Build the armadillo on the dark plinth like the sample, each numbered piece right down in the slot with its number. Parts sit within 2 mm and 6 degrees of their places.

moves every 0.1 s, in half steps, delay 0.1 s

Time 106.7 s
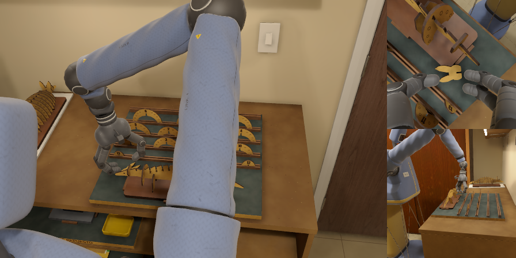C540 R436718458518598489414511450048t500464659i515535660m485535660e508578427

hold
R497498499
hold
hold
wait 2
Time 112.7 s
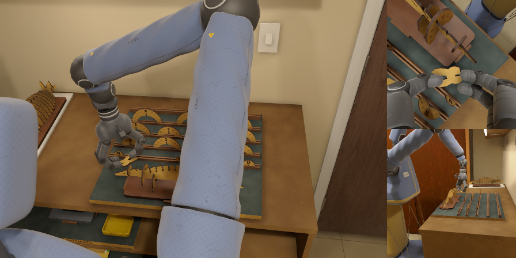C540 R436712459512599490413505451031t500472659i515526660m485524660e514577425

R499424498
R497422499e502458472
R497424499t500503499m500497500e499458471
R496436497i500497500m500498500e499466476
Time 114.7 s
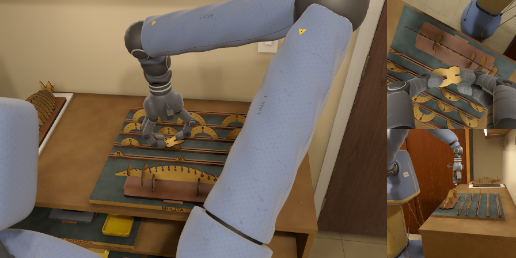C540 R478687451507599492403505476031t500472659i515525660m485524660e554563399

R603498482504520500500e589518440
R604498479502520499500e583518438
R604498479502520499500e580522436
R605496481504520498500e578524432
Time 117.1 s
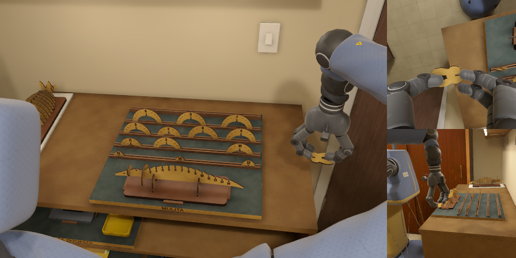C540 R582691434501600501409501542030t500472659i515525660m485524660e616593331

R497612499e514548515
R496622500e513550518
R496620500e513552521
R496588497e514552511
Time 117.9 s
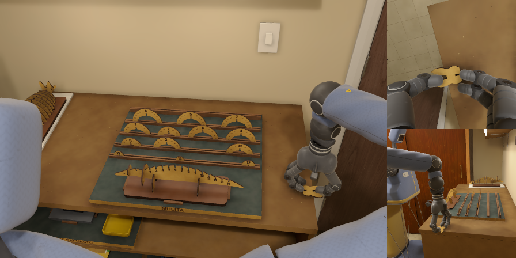C540 R582727434502600501409501542030t500472659i515525660m485524660e620609337

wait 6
R497496499
R497494499
hold
R497496499
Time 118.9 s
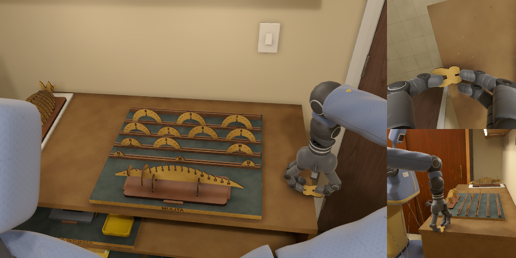C540 R582726434502600501409501542030t500472659i515525660m485524660e621609337

hold
hold
R500496500500502500500
R501496502
R498498501
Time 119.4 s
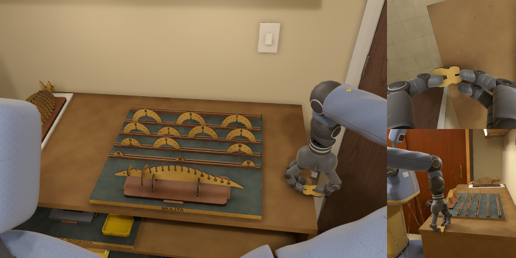C540 R582726434501600501409501543030t500472659i515525660m485524660e621609337

R497502499
R497502499
R497502499
R497502499
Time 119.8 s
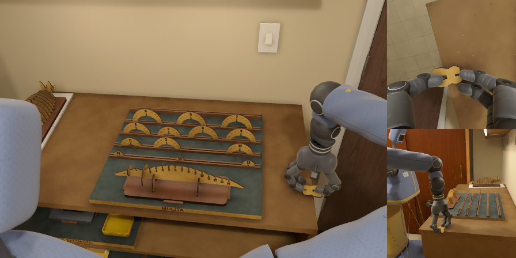C540 R582727435501600501410501543030t500472659i515525660m485524660e620610337

hold
R499502498
hold
R499504498
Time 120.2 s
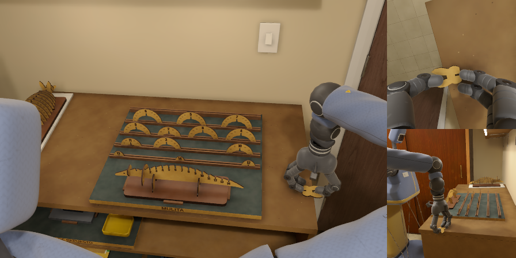C540 R582728435501600501410501543030t500472659i515525660m485524660e621610338

R497496499
hold
hold
hold
hold
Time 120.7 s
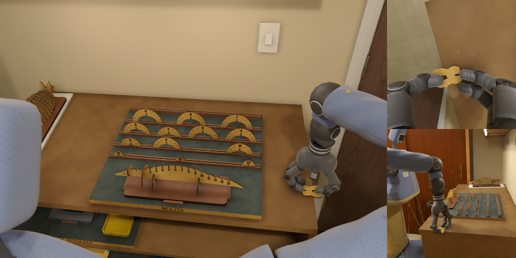C540 R582728435501600501410501543030t500472659i515525660m485524660e621610338

hold
Rt500504498i500498499m500497499
Rt500500499i500502499m500502499
Rt500496500i500506500m500507500
Rt500494500i500507500m500508500
Rt500494500i500506500
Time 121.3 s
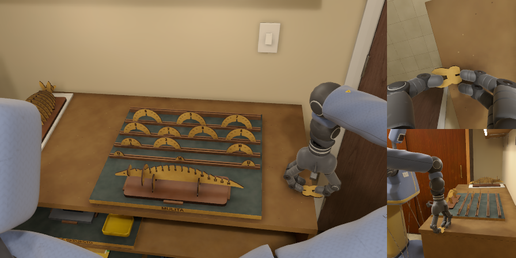C540 R582728435501600501410501543033t500471658i515527660m485526659e621610338

Rt500497500
hold
hold
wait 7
R498492496
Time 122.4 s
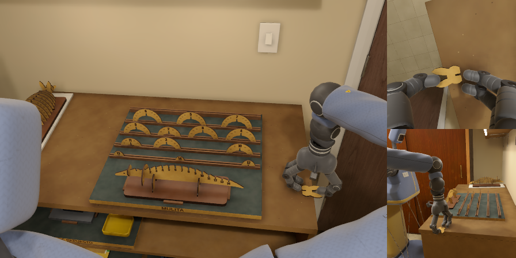C540 R582728435501600501410501543044t500466658i515533660m485532660e621610338

R498480496
R497468499
R497460499
R497456499
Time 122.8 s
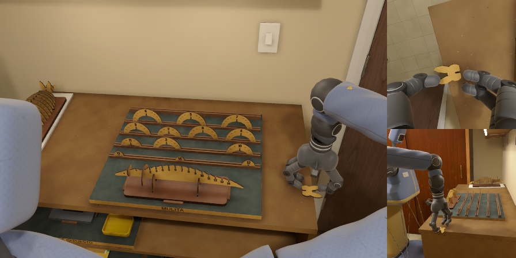C540 R582723435501600502410501543044t500466658i515533660m485532660e621609337

R496456497
R497458499e496480496
R497464499e496486500
R497476499e498494501
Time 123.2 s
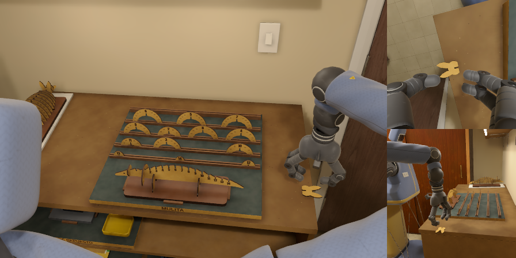C540 R582715435501600502410500543044t500466658i515533660m485532660e620606335

R498488496e499502503
R499494498
hold
hold
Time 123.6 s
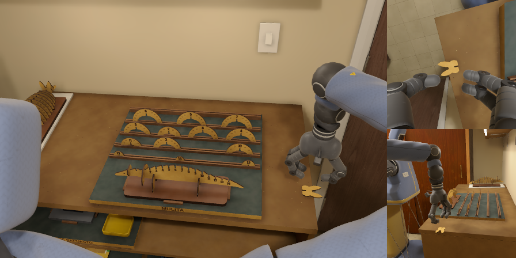C540 R582713435501600501410501543044t500466658i515533660m485532660e620605335

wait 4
Rt500498503i500502503m500503503
Rt500487512i500514512m500515512
Rt500468519i500535519m500536519
Rt500455515i500543515m500543515
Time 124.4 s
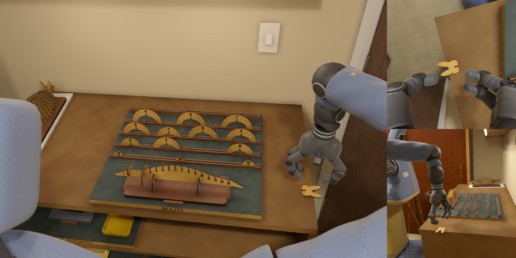C540 R582713435501600501410501543063t500457667i515542669m485542669e620605335

Rt500459506i500536506m500536506
hold
Rt500489497i500512498m500512498
Rt500496499
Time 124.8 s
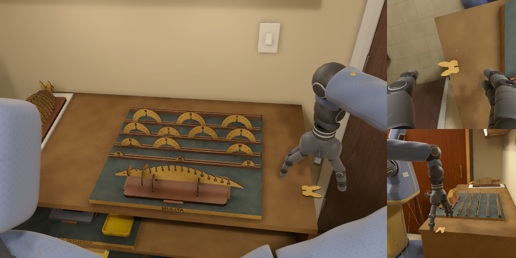C540 R582713435501600501410501543152t500411678i515585679m485585679e620605335

Rt500498499
Rt500508500i500491500m500491500
R497496499500498500500t500512500i500488500m500488500
R497496499500496500500t500511500i500489500m500489500
